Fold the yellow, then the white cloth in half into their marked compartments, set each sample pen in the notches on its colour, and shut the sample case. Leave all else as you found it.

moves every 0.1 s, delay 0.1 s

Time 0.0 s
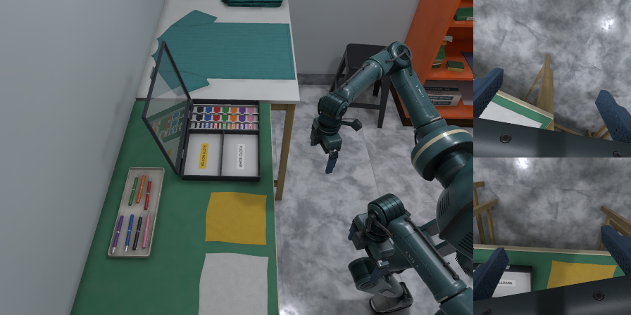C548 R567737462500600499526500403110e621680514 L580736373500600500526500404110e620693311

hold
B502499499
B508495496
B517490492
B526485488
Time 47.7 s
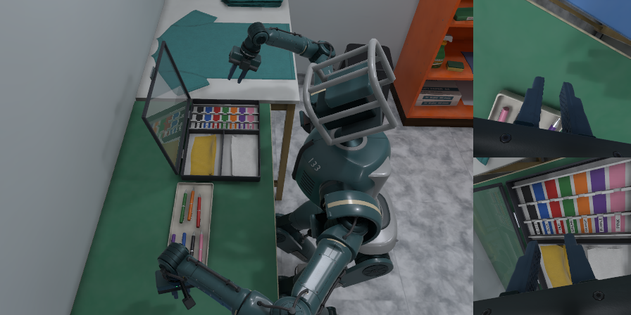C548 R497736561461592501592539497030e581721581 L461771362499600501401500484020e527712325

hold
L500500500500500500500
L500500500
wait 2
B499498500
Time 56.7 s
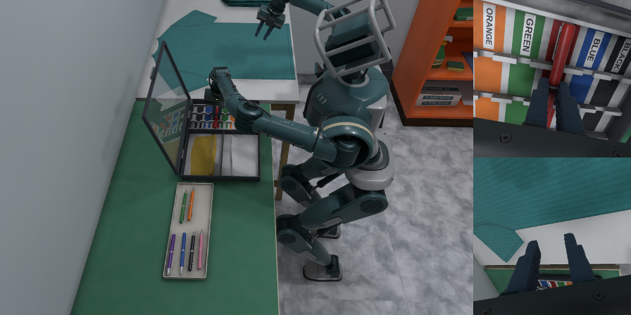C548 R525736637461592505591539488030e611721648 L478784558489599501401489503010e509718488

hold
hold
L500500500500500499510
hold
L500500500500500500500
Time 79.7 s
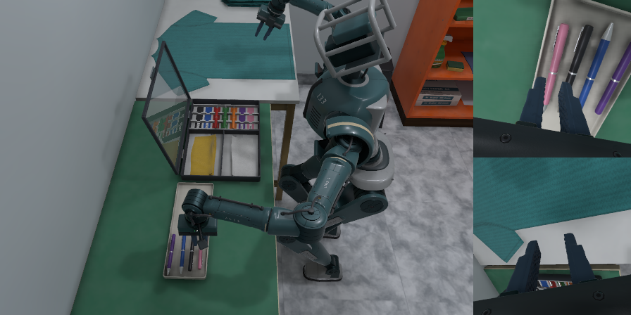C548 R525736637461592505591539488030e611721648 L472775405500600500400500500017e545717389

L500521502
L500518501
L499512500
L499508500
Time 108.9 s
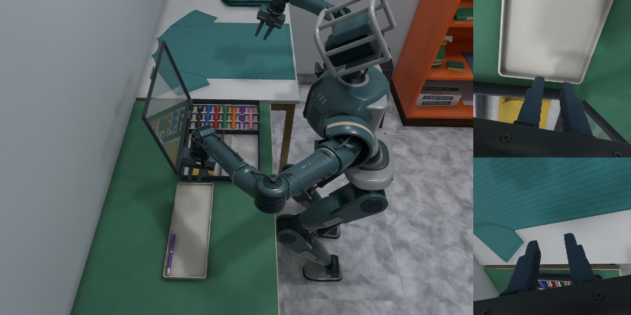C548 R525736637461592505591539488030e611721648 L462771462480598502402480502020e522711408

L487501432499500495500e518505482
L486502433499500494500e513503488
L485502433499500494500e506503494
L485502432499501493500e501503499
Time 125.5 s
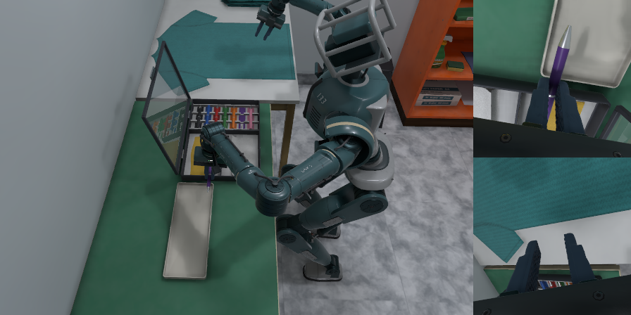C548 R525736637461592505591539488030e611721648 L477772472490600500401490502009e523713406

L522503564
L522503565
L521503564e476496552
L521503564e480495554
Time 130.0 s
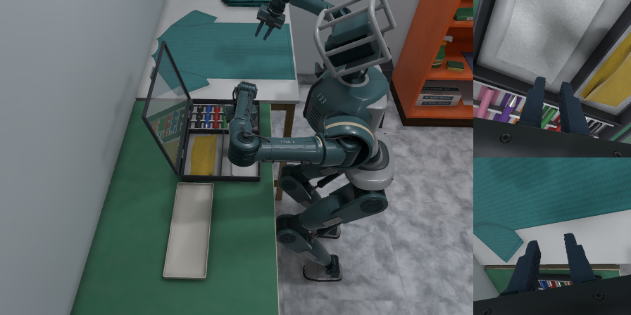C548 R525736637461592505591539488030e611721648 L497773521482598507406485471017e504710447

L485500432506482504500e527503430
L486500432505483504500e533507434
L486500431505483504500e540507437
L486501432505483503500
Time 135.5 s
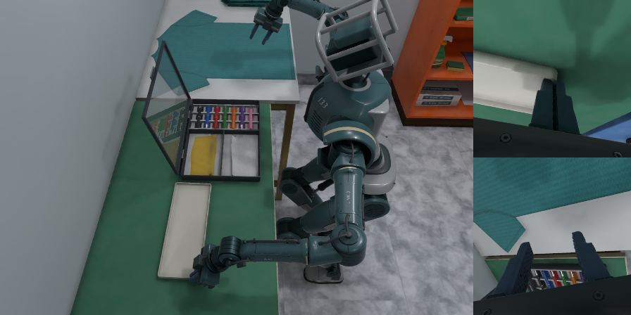C548 R520734625459591505590541489052e604720644 L466784381448585502495500400002e567723377

R460484454500499504500 L458499501500499500500
R461484454500499505500 L458499500
R461484454500499505500e448485488 L458499501e458499520
R461485454500498505500e450483484 L460499504e460499521
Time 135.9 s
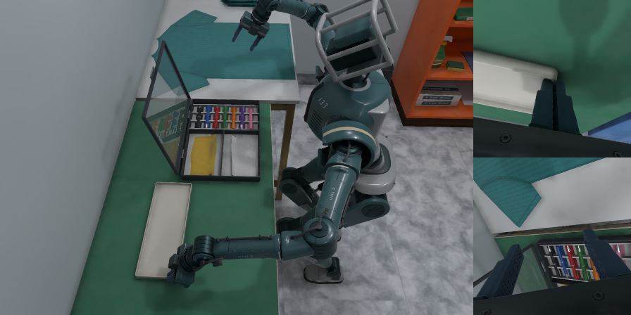C548 R503727607454589505588546490072e582714643 L448784381448586502496500400002e550723382

R460484455500498505500e451484480 L463499507
R460484454500499505500e452484476 L468499515500498500500
R460484454500499505500e454484472 L475499523
R461483454500498505500e457483468 L482499532
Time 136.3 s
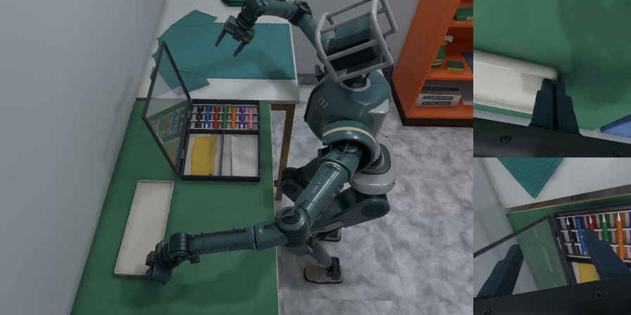C548 R484720585448585504585552492072e556706631 L431784386448586501497500400002e532723393

R461484454500498505500 L488499535
R461484455500499506500 L492499529
R461484455500499506500 L495499520
R461484454501498505500 L498500510
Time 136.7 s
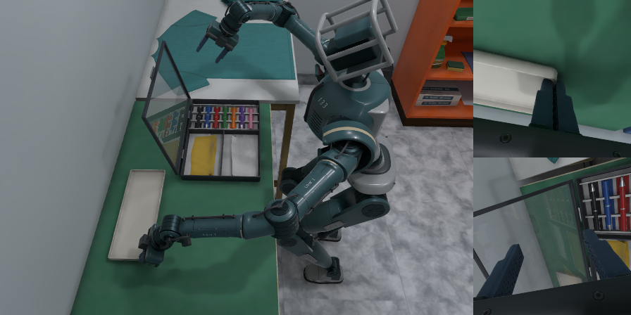C548 R470714569443582503582557494072e543701620 L426784397448586501498500400002e528723396

R461484455501498505500
R461484455500499505500
R461484456500499505500 L500499500
R462484456500498505500e484487447
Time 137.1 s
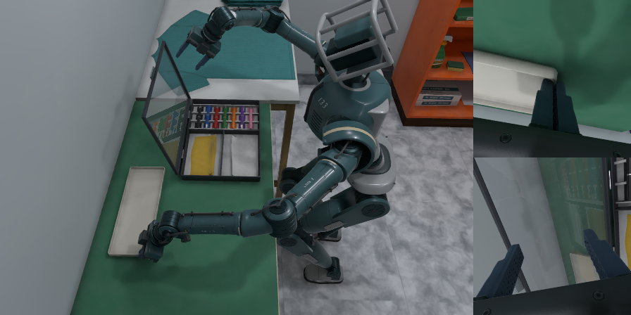C548 R453707549438578503578562496072e530696600 L426784399448586501498500400002e528723396

R463485458500498505500
R472488468501499504500
R481492479501499503500
R490495491500500502500
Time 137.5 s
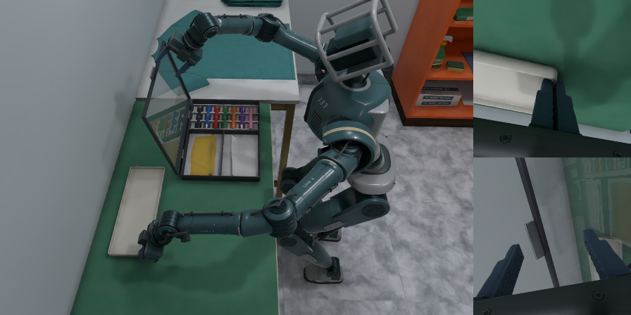C548 R439701532433575502575567498072e525692578 L426784399448586501498500400002e528722397

R496498498
hold
hold
L500500500500500500516
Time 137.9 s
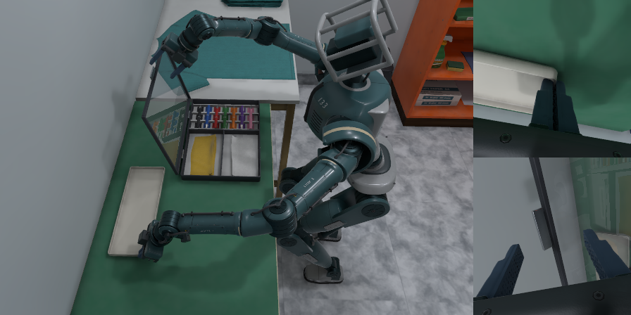C548 R436700530432573502573568498072e524691573 L426784399448586501498500400002e528722397

hold
hold
hold
hold
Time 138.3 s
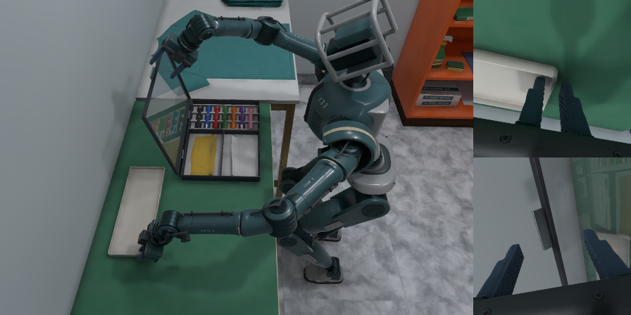C548 R436700530432573502573568498072e525691574 L426784399448586501498500400018e528722397

hold
R498504500 L502497500
R496508500 L505493500
R492515500 L509486500
R489520500 L513480499500500500532
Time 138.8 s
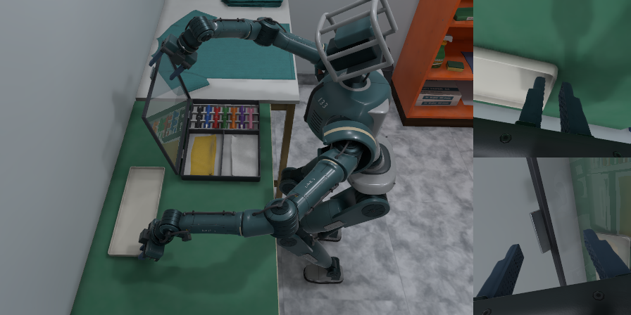C548 R435702530432573502573568498072e524692574 L427782400448586501498500400018e529722396

R487523500500499501500 L515473500
R487522500 L517471500
R490516501 L514476500
R494511500 L511483499e511493493
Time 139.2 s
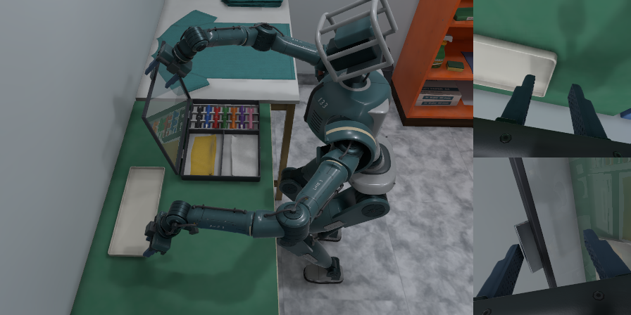C548 R430711530432573502573568498072e522697573 L434771399448585501498500400045e535718390

R497505500 L505491500e506495497
L502497500e503497499
hold
hold
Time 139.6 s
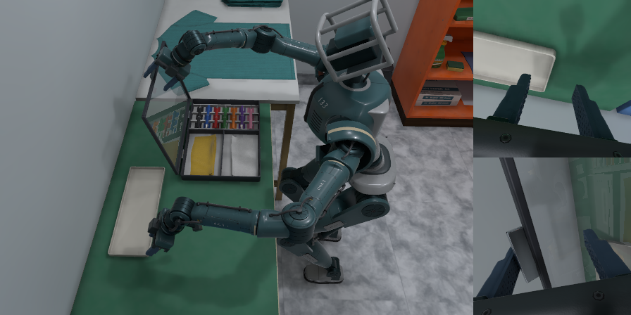C548 R428713530432573502573569498072e522699572 L436768399448585501498500400050e538716389

hold
hold
R506498500500500499489
R512496500500500498479
R521493500500500498500
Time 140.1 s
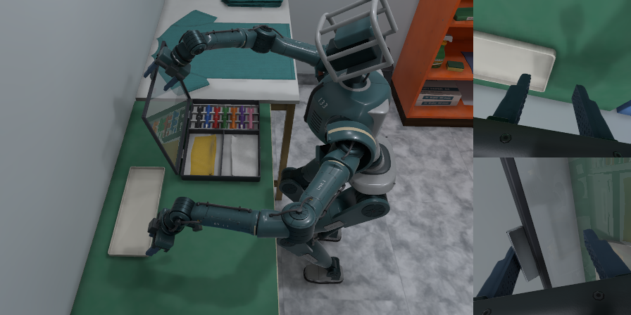C548 R430712530432573501573568498066e522698574 L435768399448585501498500400050e538716389

R529494500500501497481e505491519
R538496500500501496500e507491524
R543498500500500494500e507493523
R547499500500500494500e508494523
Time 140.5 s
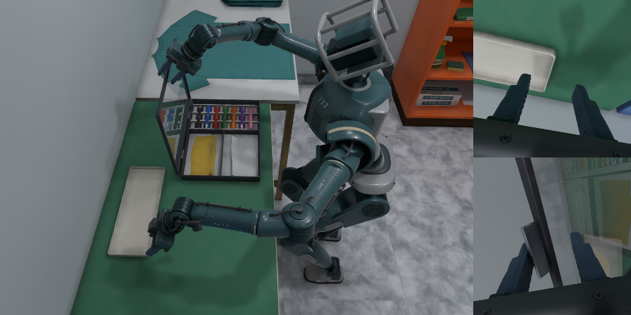C548 R441708530433575502575567497043e524695580 L436768399448585501498500400050e538716389

R551499499500500495500
R552502499500500495500
R552506499500500495500
R551512499500500495500
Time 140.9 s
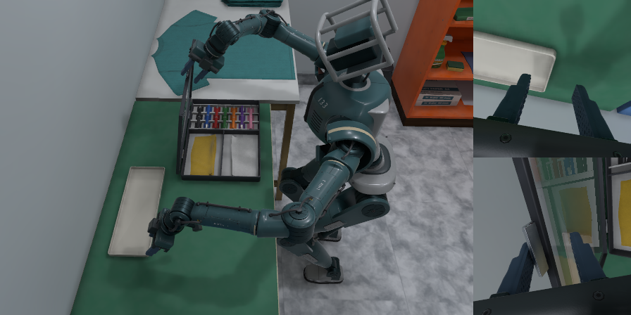C548 R461708529439579501579562498042e527693590 L436768399448585501498500400050e538716389

R550517499500500495500e506502516
R547522499500500495500e504505514
R545527499500500496507e503506513
R543531499499500496500
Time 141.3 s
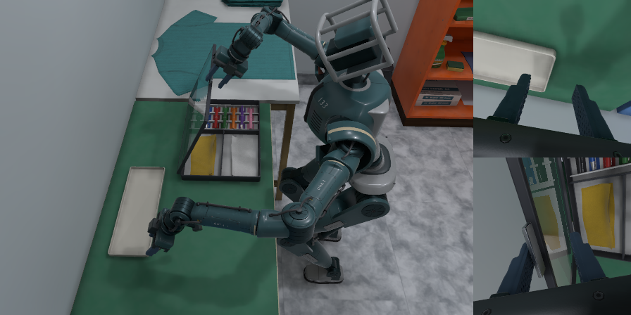C548 R482715529443582502582557498042e529694596 L436768399448585501498500400050e538716389

R540534499500500496511
R536535499500500496500
R531536499500500497507
R527536499500500497500
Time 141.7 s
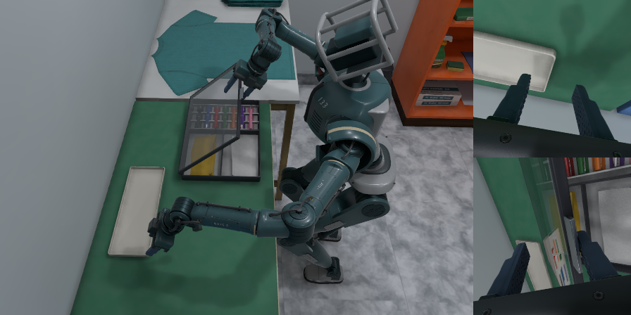C548 R500730528448585501585552498061e529700601 L436768399448585501498500400050e538716389

R524537499500500497508
R521536499499500497500
R518535499
R514533499500500498500
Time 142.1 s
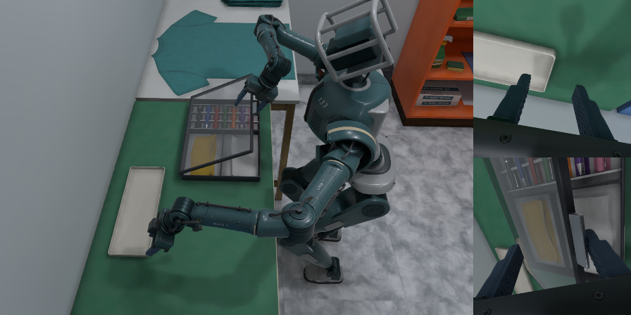C548 R508744528450587501587550497072e528706601 L436768399448585501498500400050e538716389

R512532499e497512498
R510530499
R509526500500500499500
R507523500
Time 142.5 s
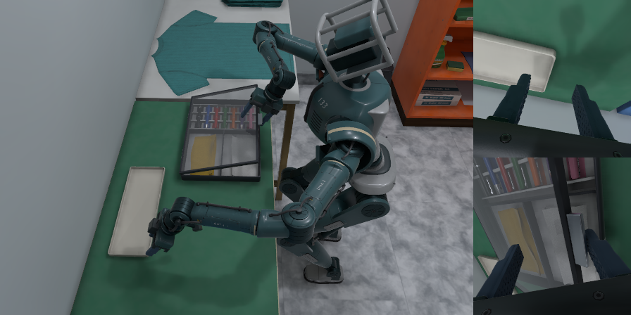C548 R513758528452587502587548497073e527712600 L436768399448585501498500400050e538716389

R505521500
R503518500
R502515500
R501513500
